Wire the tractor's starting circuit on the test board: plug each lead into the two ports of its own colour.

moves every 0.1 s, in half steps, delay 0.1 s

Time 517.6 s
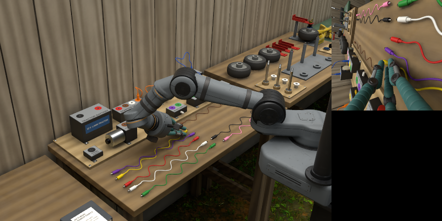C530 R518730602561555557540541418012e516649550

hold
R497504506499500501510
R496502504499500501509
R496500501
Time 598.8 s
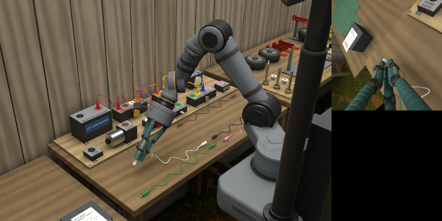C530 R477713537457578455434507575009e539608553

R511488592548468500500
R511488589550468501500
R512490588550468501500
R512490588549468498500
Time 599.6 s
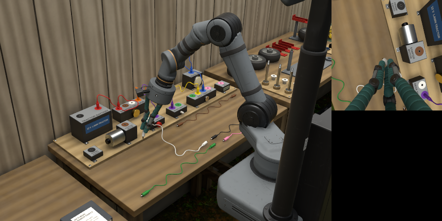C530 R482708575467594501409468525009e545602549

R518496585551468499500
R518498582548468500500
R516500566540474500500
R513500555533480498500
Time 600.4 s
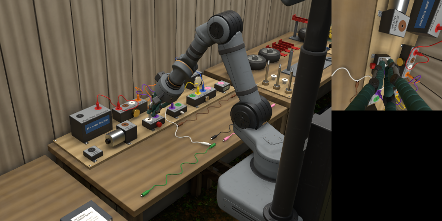C530 R487707603459583537410468471009e545600550

R495510548
R490512538
R488512524
R489508511
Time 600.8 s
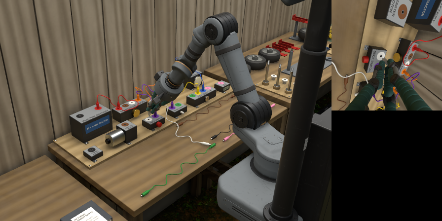C530 R486710612458582540411470467009e543603555

hold
hold
hold
hold
hold
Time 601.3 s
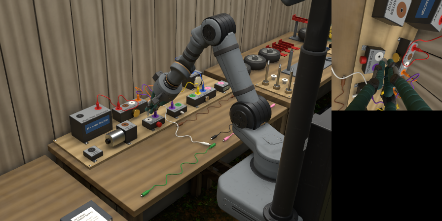C530 R485710613458582540411470467009e541604556

hold
R501500499
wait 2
R503508500
R504514499
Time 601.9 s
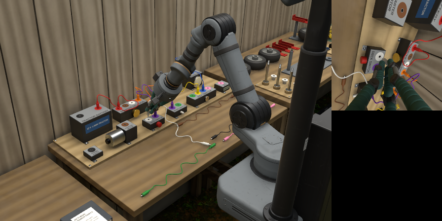C530 R485710613458582540411470467009e541604556

R503514500
R501510499499500499500
R501510499
R500510500
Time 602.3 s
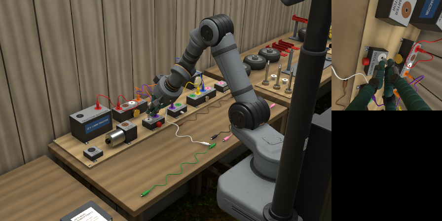C530 R486713613458582539410470467009e540605557

R500514500499498501500
R501518501
R503522500496500499500
R501528499
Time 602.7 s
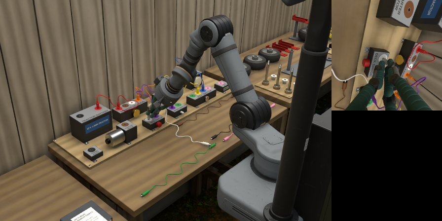C530 R486715613457581539411469466009e540606559

R501534499
R503534497
R504532496
R504530499
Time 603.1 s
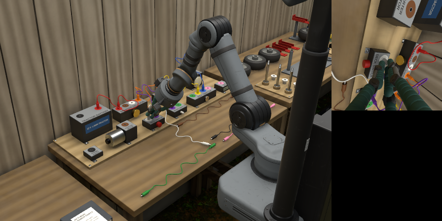C530 R485716613456580540412468466009e538607560

R503520497
R501510499
R501502499497500494500
R500496500
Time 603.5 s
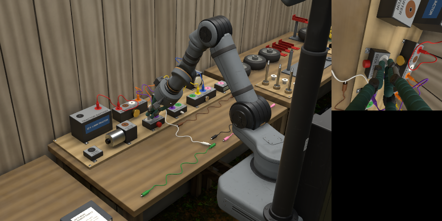C530 R485716613457582538411469466009e539607560

R500496500500502500500
hold
hold
R500496500500500500512
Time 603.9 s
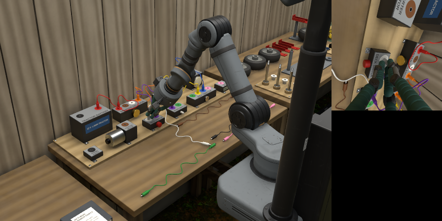C530 R485716613458582538410470467009e539607559

hold
hold
hold
hold
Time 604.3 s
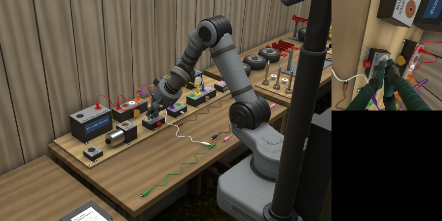C530 R485716613458583538410470467010e539607559

hold
hold
hold
R501498499
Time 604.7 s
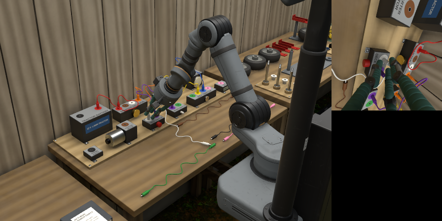C530 R485716613458582539411470467021e539606559

R510490493
R518478484
R527466476499498499500
R532464476497498494500
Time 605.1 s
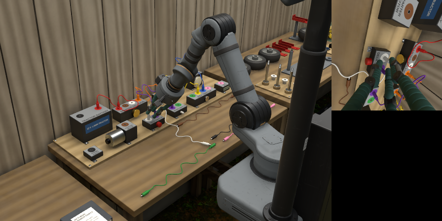C530 R488712611458582538411470467021e542604557

R530474487496498490500
R517488489494498489500
R510496484491496489500
R508496483491494489500
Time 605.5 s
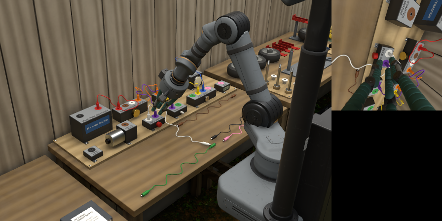C530 R493707608464586535409476466021e552602554

R510494487491494489500
R514494491493496487500
R530496487487494476500
R548498480477490461500
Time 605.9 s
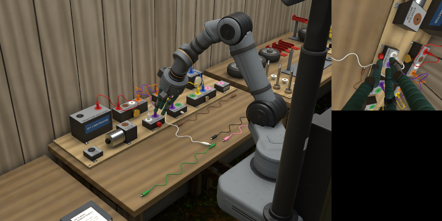C530 R497706605472592528408483464021e554602554

R558502478473486454500
R561508481473486451500
R562514482474486449500
R561518484474486449500
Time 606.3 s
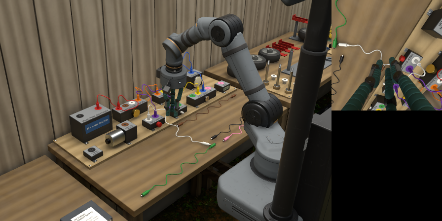C530 R509706600503600508410506456021e548605558

R562522485473486448500
R561522487474486449500
R561522487474486449500
R561524487474484449500
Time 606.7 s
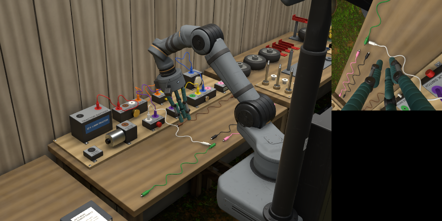C530 R522710597538592490422527443021e534616566

R558528487474484449500
R555530487474486449500
R547530490478488454500
R534530491483490463500
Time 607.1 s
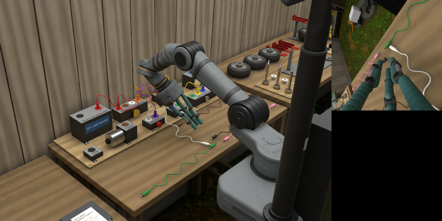C530 R534716594570568479441539429021e520633572

R524528493488492477500
R518524496496496490500
R511514500500498497500
hold
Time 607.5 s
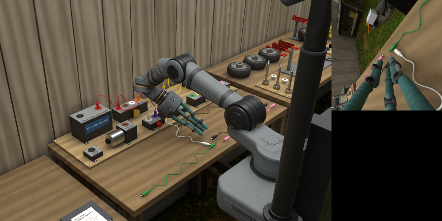C530 R539722592580556478450541424021e514646574

R500500500
hold
hold
R497504492500506500500
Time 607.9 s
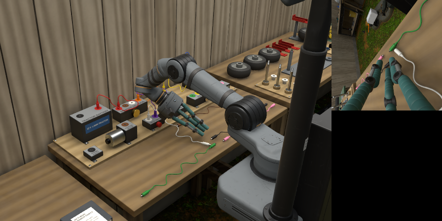C530 R539722592580556478451541424021e514646574

R496510479500514500500
R495518470500520500500
R497524469500522500500
R497526477500516500500
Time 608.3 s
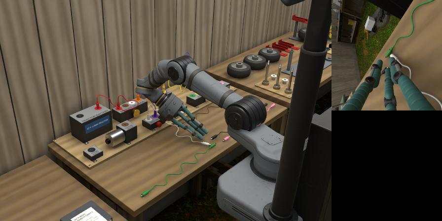C530 R538725587577556470442542430021e514648575

R500524489500508503500
R501518496
R503512500500500500500
R500508500
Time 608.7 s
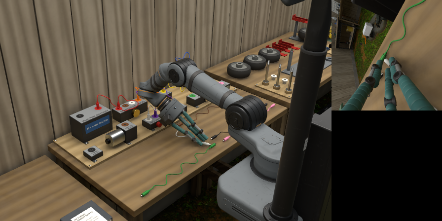C530 R538729585575556465438541433021e515651577

hold
hold
R500502500
R499498501
hold
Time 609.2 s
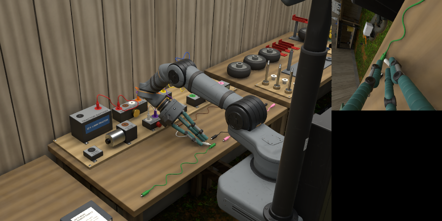C530 R538729585575556465439542433021e515652577

R499502501
R500508500
R500510500
R500512500499500501490
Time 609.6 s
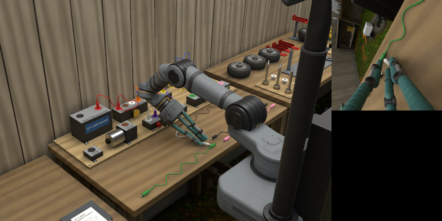C530 R538729585575556466439542433021e515652577

R500512500499500501490
R500512500499500501490
R501512501501500501481
hold
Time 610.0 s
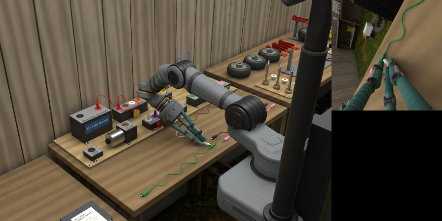C530 R538730585576556465439542433015e514653577

hold
R501508501499500501500
hold
hold
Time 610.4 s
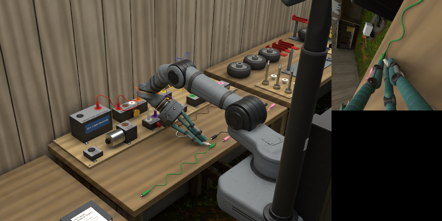C530 R538730585575556465438542433014e515652577

hold
hold
hold
hold
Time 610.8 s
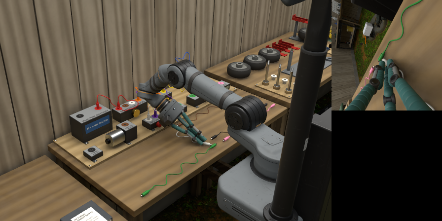C530 R538730585575556465438541433008e515653577

hold
R503496500
R503482500500500503500
R501458501507502510500
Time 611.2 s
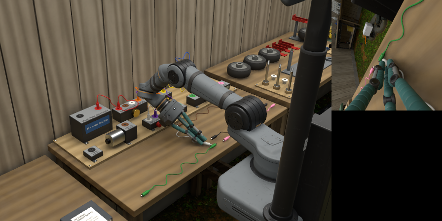C530 R538729585575556465438541433008e515652577

R497440503512502520500
R483420514519504532500
R466406529523506542500e576376468
R452406540526508548500
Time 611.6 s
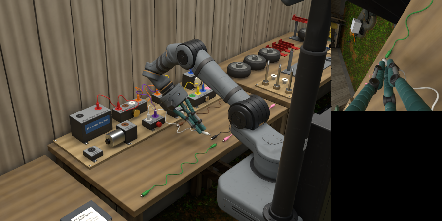C530 R535715588562573472430536439008e522632573

R442412547526508551500
R435418552527506549500
R431420553527506549500
R433424554527506549500
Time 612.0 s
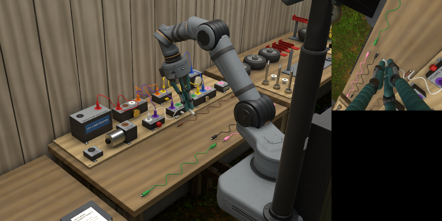C530 R523695598529595487416518448008e538612566

R430428557527506549500
R424442560526506545500
R419456563524504544500
R416476566523504542500
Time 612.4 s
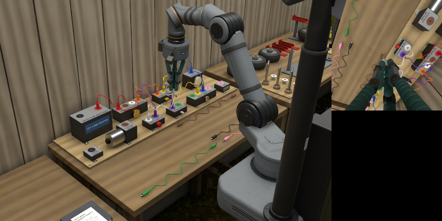C530 R507681610494600506411498454008e548604561

R414492570523506539500
R412508570522506538500
R412522567520504534500
R417542564519502530500
